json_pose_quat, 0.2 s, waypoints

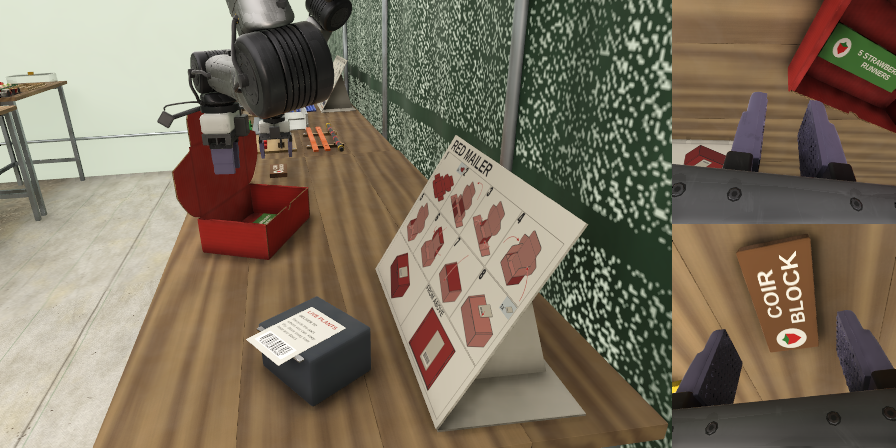R 352 -503 868, 0 1 -100, -88 -47 0, 76. L 118 105 1017, 0 0 -100, 33 -94 0, 28. Base. Camera -436 884 1277, 36 -85 -39, -93 -38 -4
{"right": {"position": [0.352, -0.503, 0.868], "rotation": [0.003, -0.858, 0.513, 0.000], "gripper": 0.076}, "left": {"position": [0.118, 0.105, 1.017], "rotation": [0.000, 0.986, 0.169, 0.001], "gripper": 0.028}, "base": [0.000, 0.000, 0.000]}

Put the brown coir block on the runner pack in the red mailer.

{"right": {"position": [0.354, -0.502, 0.846]}}
